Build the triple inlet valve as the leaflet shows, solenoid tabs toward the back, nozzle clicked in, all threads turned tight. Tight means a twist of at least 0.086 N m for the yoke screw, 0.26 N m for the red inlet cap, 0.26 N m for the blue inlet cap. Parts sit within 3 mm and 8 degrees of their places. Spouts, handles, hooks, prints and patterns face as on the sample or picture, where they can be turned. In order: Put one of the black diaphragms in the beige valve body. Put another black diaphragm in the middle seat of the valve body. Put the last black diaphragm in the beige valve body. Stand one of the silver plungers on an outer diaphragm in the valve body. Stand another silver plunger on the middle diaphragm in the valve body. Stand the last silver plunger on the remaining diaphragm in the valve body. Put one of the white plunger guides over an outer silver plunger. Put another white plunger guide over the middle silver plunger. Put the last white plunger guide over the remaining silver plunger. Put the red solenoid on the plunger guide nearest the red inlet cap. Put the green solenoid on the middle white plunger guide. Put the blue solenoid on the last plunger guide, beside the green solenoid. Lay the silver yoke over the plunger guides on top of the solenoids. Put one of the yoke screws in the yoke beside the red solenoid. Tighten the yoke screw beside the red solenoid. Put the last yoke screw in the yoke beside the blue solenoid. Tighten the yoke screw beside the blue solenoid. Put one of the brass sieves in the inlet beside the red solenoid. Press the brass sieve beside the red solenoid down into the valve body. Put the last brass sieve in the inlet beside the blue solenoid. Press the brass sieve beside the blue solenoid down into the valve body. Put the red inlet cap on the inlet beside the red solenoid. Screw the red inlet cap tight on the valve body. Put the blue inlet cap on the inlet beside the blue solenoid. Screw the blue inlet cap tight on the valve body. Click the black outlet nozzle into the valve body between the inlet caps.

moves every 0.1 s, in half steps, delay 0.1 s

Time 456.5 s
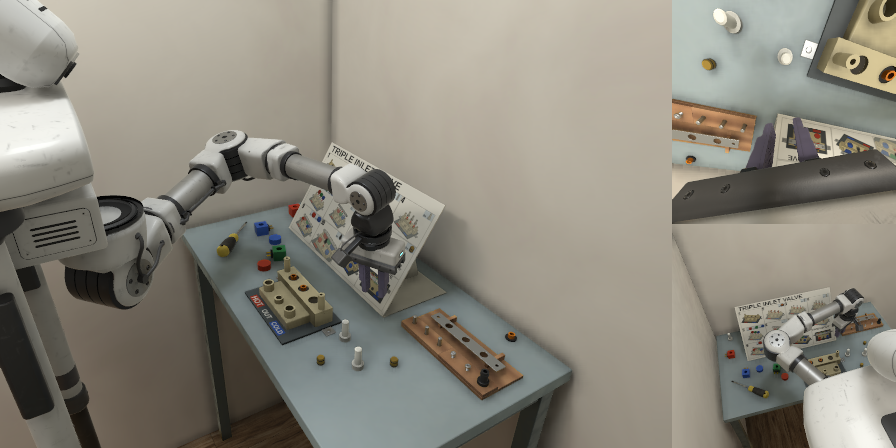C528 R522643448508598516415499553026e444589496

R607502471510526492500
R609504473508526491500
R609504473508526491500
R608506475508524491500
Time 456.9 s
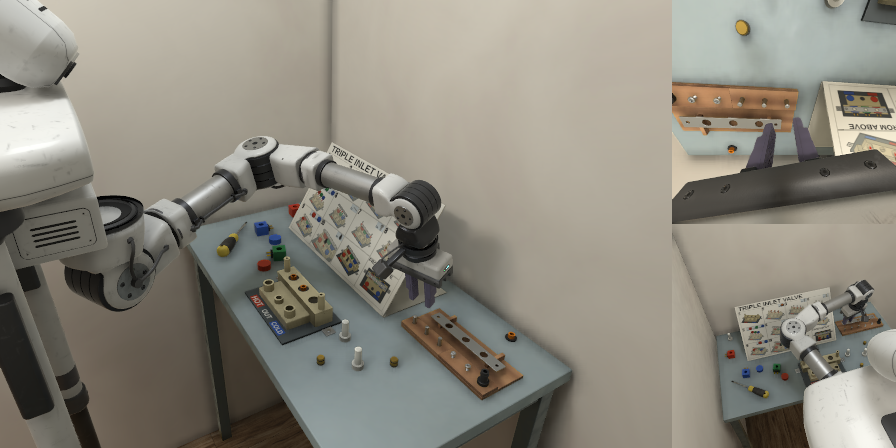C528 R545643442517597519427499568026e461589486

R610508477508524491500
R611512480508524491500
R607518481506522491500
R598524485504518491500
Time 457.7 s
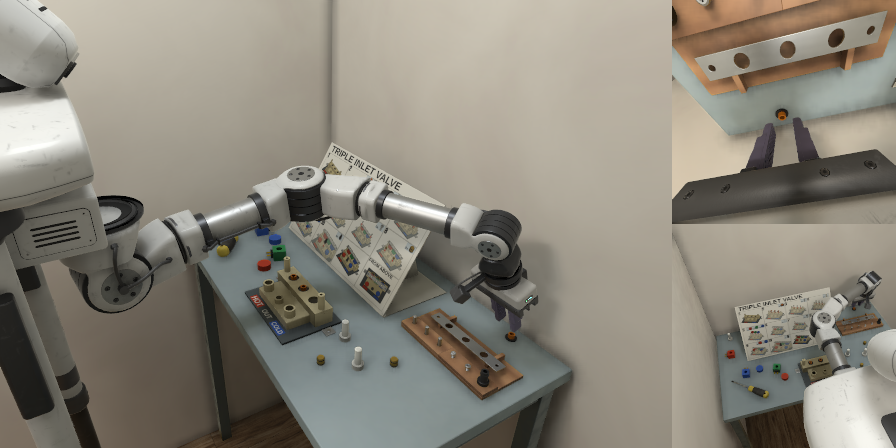C528 R584651436531593521448498585026e484596464

R511520506
R504510503
hold
hold
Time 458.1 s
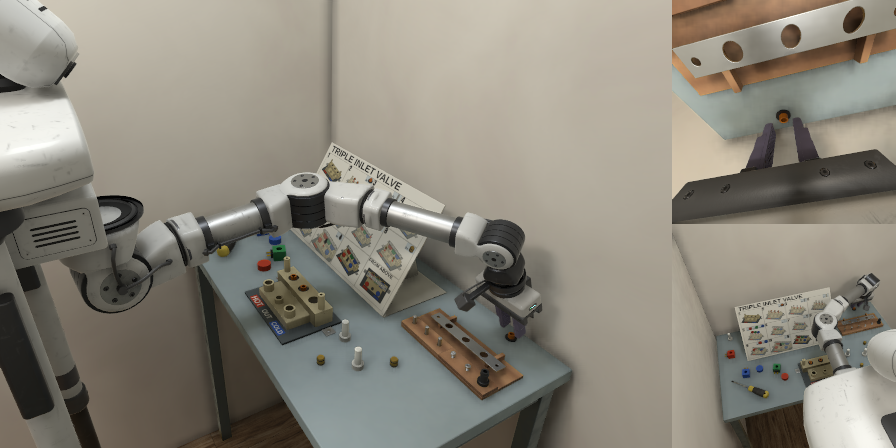C528 R586655437532593521448498586026e486599462

hold
R503510505
R507518507498500500500
R507520505
R506512503
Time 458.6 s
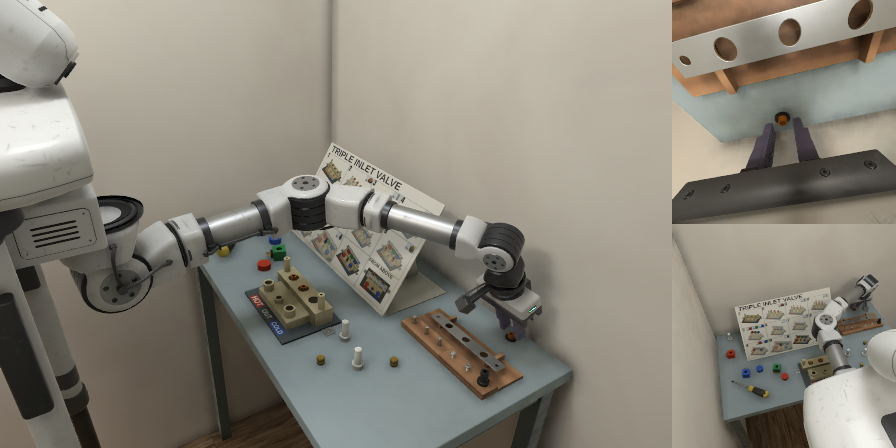C528 R587658438532593520448499586026e486600462

hold
hold
R500500500
hold
hold
R500500500500500500482
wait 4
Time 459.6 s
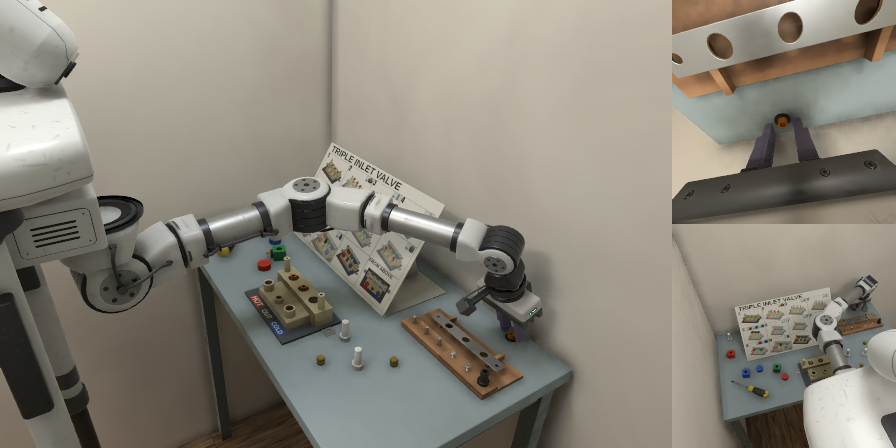C528 R587659438532593520448499586025e486601462

hold
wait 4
R496490497
R491476496
R481454492
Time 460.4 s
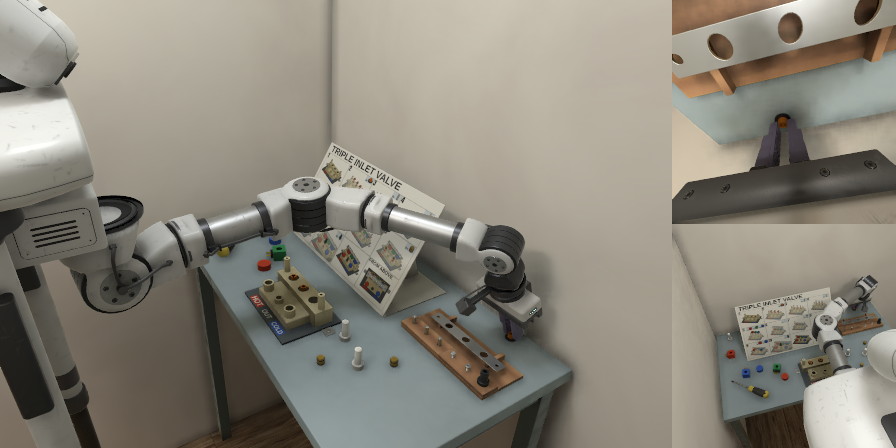C528 R587658438532593520448499586012e486601462

R469436492500496500500e485472518
R450424497500486500500
R432422504500478500500
R419434512500470502500
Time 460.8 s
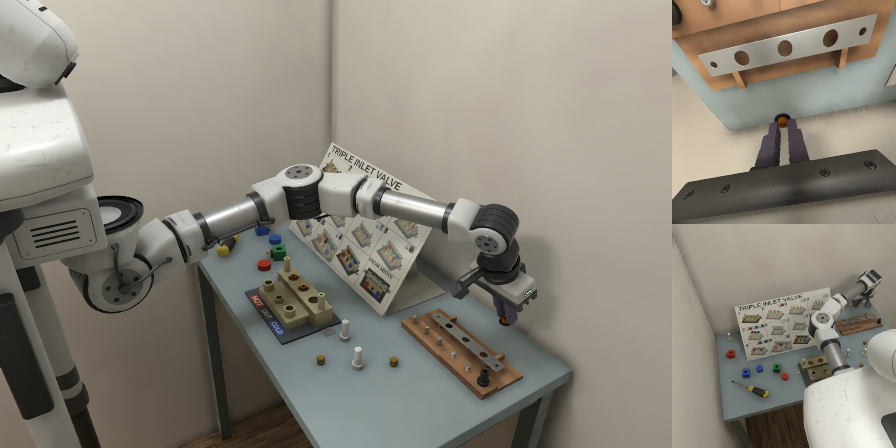C528 R581646436531593521445499583012e482595466

R411450518500462502500
R411466522500460502500
R411476522500460502500
R411484522500460502500
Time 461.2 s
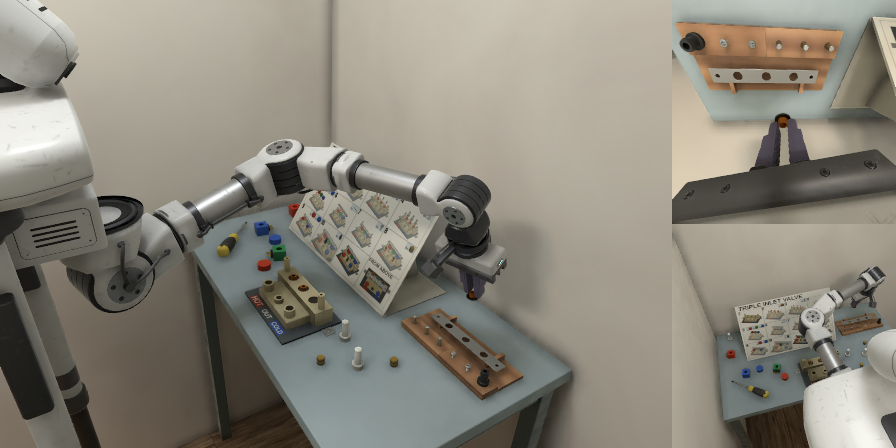C528 R563634439525592528426500567012e474586474

R411488522500460502500
R411492522500460502500
R409496522500460502500
R409498522500460502500
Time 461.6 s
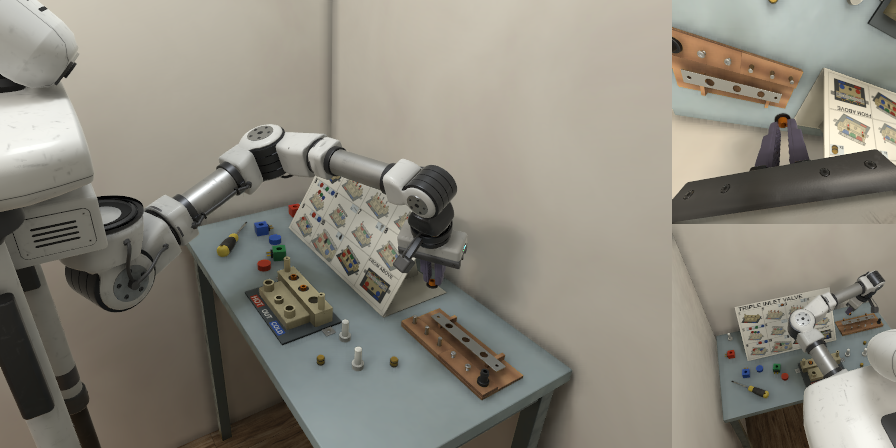C528 R544631444516592535410500543012e464581480

R409500522500460502500
R407502520500460502500
R407506520500460502500
R407508520500460502500
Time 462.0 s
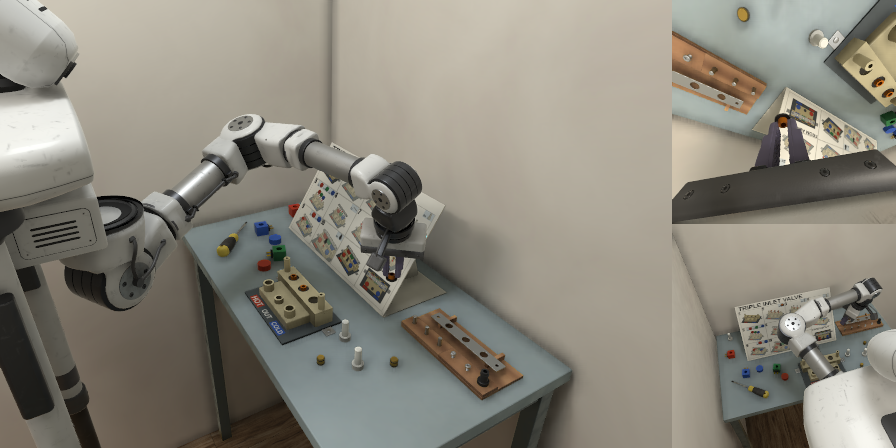C528 R524631448506592538401499516012e454578487

R407512518498460502500
R405516517498460502500e444504528
R406524515500460502500e444508528
R414536515500464502500
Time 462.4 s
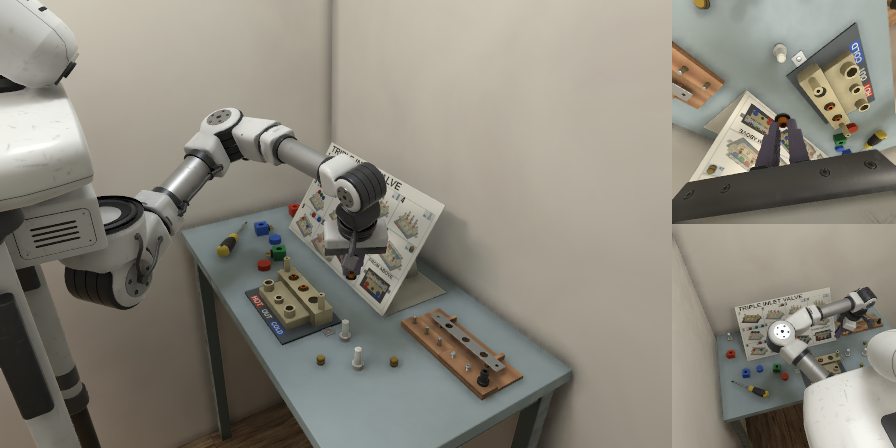C528 R502633452493593537401499484012e440577494

R427546511500470502500
R452550507500480502500
R475548504500488500500
R491538502
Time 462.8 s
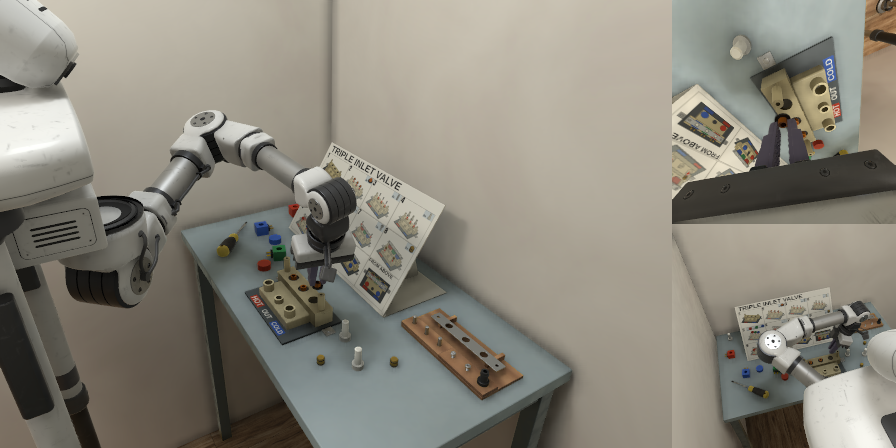C528 R489642454486592535406499467012e434580497

R498524502
R500510500
R500504498
hold
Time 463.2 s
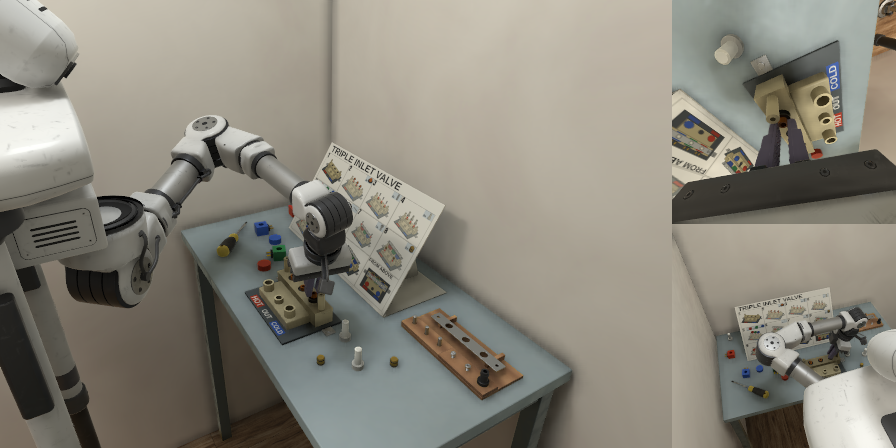C528 R488647455486593535406499465012e434582498

R500500500
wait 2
R500502502
R500504502
R500506502
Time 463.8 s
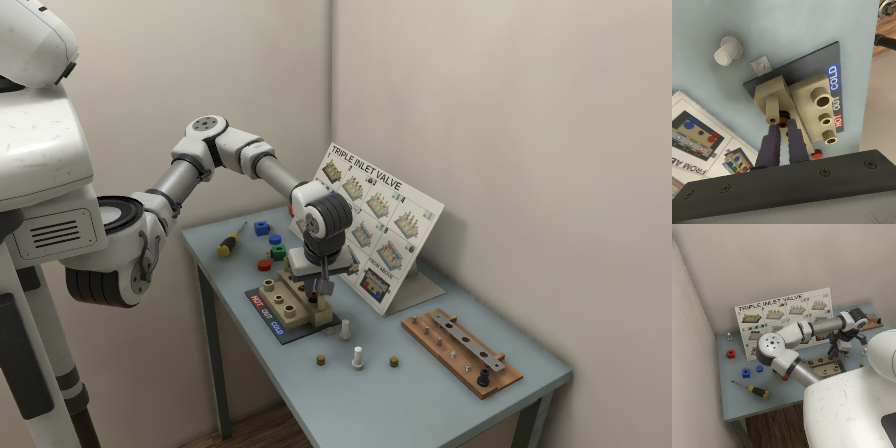C528 R488648455486593535406499465012e434582498

R500508500
R500510500
R500512500
R500512500
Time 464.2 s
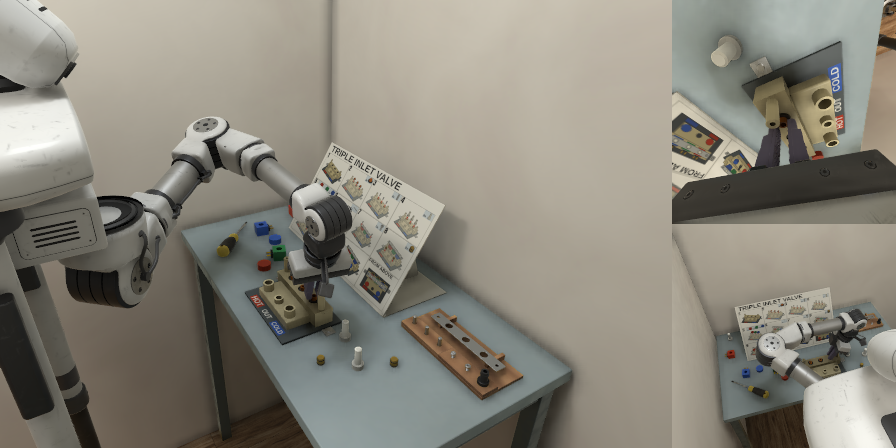C528 R488649455486593535406499465012e434583498

R500514500
R500514500
R500518500
hold
